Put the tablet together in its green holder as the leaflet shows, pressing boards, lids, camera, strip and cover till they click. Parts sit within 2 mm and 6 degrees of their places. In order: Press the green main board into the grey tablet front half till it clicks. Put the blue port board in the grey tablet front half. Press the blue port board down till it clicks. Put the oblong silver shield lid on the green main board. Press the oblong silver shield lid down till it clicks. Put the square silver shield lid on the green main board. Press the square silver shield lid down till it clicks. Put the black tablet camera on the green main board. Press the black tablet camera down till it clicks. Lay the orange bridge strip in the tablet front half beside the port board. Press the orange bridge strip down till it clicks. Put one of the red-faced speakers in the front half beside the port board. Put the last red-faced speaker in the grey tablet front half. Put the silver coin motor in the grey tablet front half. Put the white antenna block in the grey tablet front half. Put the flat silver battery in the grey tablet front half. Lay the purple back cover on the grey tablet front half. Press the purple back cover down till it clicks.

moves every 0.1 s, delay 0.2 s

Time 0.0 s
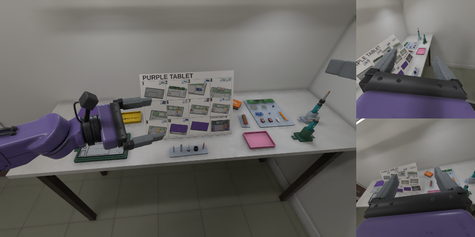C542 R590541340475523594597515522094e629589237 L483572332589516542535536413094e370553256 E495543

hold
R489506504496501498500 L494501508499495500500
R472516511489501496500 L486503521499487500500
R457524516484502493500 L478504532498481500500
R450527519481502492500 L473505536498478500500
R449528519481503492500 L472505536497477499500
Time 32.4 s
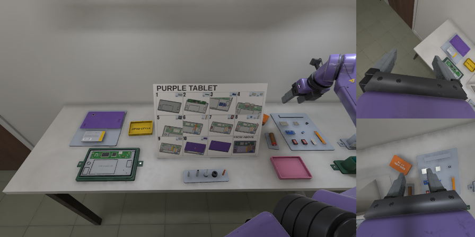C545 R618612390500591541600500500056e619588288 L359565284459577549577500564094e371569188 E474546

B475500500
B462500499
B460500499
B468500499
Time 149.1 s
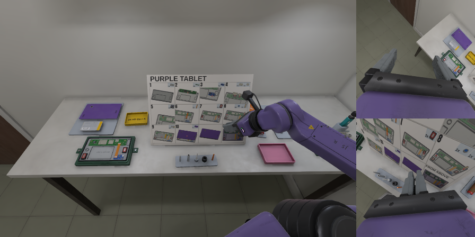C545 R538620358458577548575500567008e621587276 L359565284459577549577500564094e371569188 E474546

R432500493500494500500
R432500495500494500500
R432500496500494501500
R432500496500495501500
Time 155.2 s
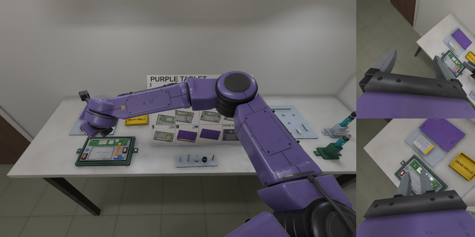C545 R425615352450578537559500581026e539559336 L359565284459577549577500564094e371569188 E474546

R566484500498509497500
R566485500498509497500e557493493
R567487501498509497500
R567490502498509498500
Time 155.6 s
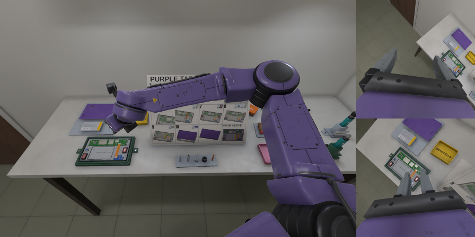C545 R448609353455580540567500574026e559555335 L359565284459577549577500564094e371569188 E474546

R568493504498509498500
R568497504498509498500
R568499505498509498500
R568501505497509497500
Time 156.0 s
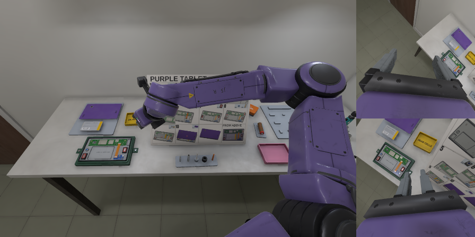C545 R472605354461581543574500567026e580556329 L359565284459577549577500564094e371569188 E474546

R568501505497509497500
R568501505497508498500
R568501505498509498500
R568501506498509498500
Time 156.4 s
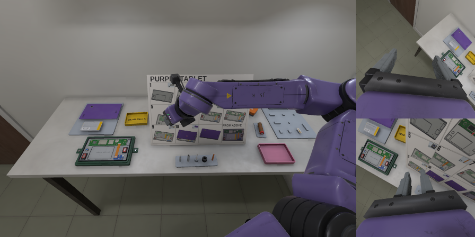C545 R496605355467583545581500559026e600563318 L359565284459577549577500564094e371569188 E474546

R568501506498509498500
R568501507498509498500
R568501508497509498500
R568501510497509498500
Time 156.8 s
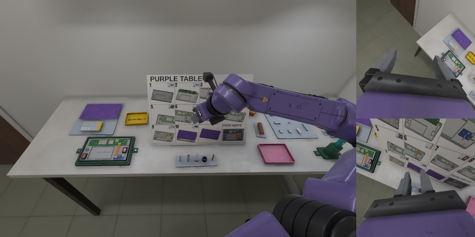C545 R520605358473585546587500550026e613577302 L359565284459577549577500564094e371569188 E474546

R568501510497509498500e514528458
R568501510498509498500e509522462
R568501510498509498500e507518464
R568501510498509498500e505515468
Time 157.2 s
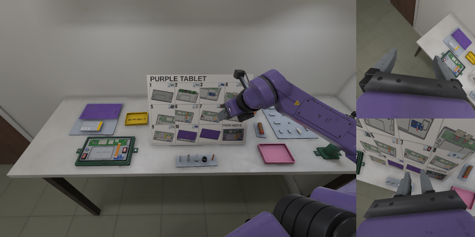C545 R544605361479586546591501540026e619588286 L359565284459577549577500564094e371569188 E474546

R568502511498509499500
R568504511497509499500
R567507512497509499500
R566510513497509498500
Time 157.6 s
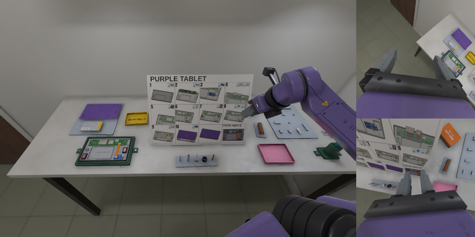C545 R568606365485587546595500531026e620593276 L359565284459577549577500564094e371569188 E474546

R566513514498509499500
R565516514498509499500
R565518514498509499500
R564518514498509499500
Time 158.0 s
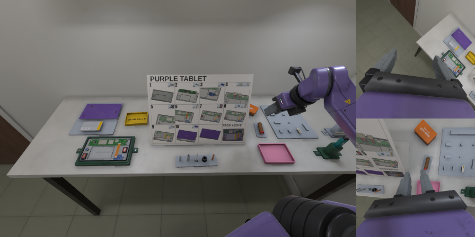C545 R591609369490589544598501520026e620594271 L359565284459577549577500564094e371569188 E474546

R564518514498508499500
R563519514498508499500
R563520514498508499500
R559522514498508499500
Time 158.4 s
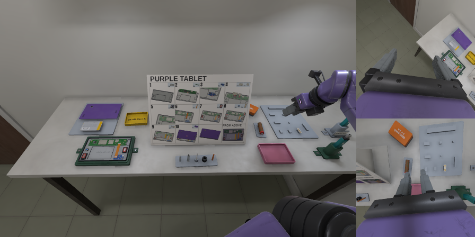C545 R614616374495590542599501510026e620593272 L359565284459577549577500564094e371569188 E474546

R548531511499506499500
R535540509
R524548506500502499500
R517548505
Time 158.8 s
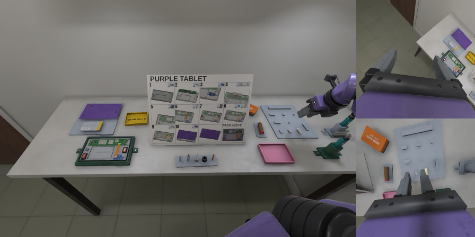C545 R633625379498591541600501502026e620593276 L359565284459577549577500564094e371569188 E474546

R510538503
R505524501
R501511500
hold
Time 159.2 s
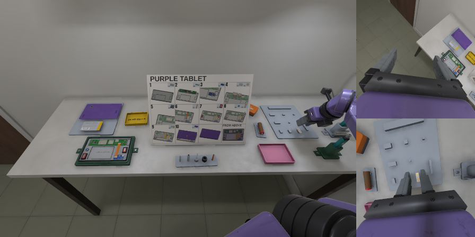C545 R639640380499591540600500501026e619596277 L359565284459577549577500564094e371569188 E474546

hold
hold
hold
R500504500500500500492
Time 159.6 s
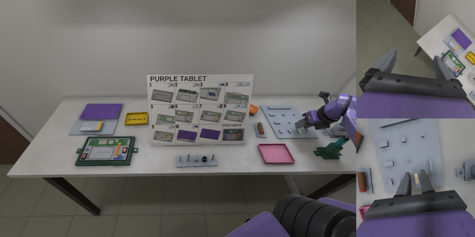C545 R639642380500591541600500501026e619596276 L359565284459577549577500564094e371569188 E474546

R500509500
R500511500
R500510500
R500506500
hold
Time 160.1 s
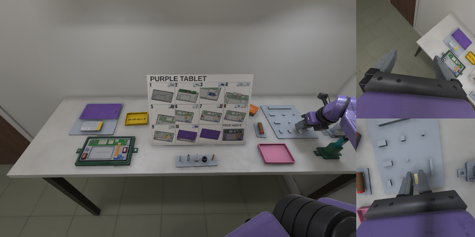C545 R639645380500591541600500501018e619597277 L359565284459577549577500564094e371569188 E474546

hold
hold
hold
R499500500500499500490
hold
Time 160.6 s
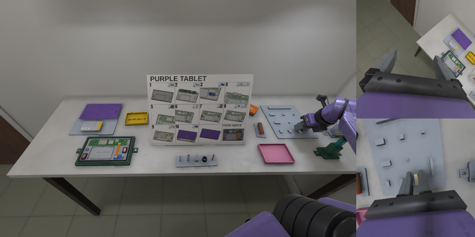C545 R639646380500591541600500501018e619597276 L359565284459577549577500564094e371569188 E474546

hold
hold
R500500500500500500497
R500500500500500500506
R500497499
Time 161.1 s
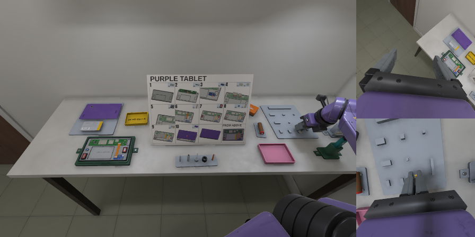C545 R639646380499591541600500502009e619597276 L359565284459577549577500564094e371569188 E474546

R495481497
R489463494
R476452489
R465453484
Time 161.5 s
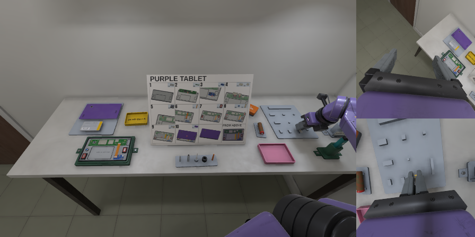C545 R637640379499591541600500502009e619596275 L358565284459577549577500564094e371569188 E474546

R453464481
R446475479
R441484477
R439487477
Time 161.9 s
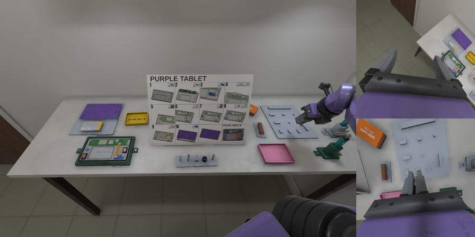C545 R622626373500591541600499501009e620595269 L359565284459577549577500564094e371569188 E474546

R438489477
R438489477
R437491478
R437492479
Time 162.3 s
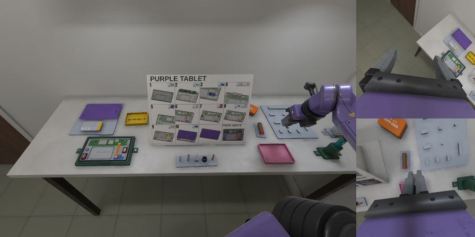C545 R601622365500591541600499501009e620596265 L359565284459577549577500564094e371569188 E474546

R435495482
R435497485
R434499487
R434500488
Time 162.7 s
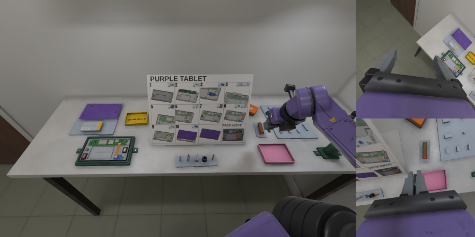C545 R578620359500591541600499501009e620595268 L359565284459577549577500564094e371569188 E474546

R434500488
R434500488
R434500489
R434500492
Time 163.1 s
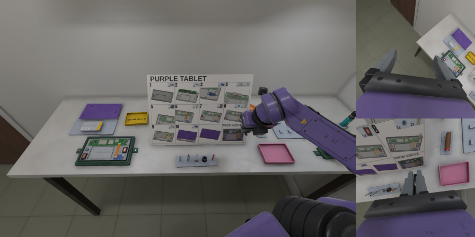C545 R555619355500591541600499501009e620589283 L359565284459577549577500564094e371569188 E474546

R434500495
R434500497
R434500499
R433500501e445458557
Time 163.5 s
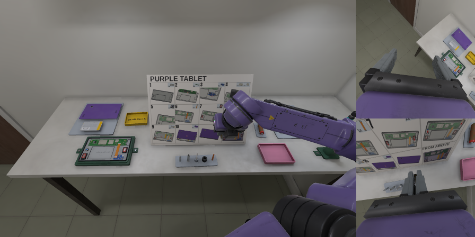C545 R531619352500591541600499501009e611575305 L359565284459577549577500564094e371569188 E474546

R433500501500500501500
R432501501
R432502503
R433504505
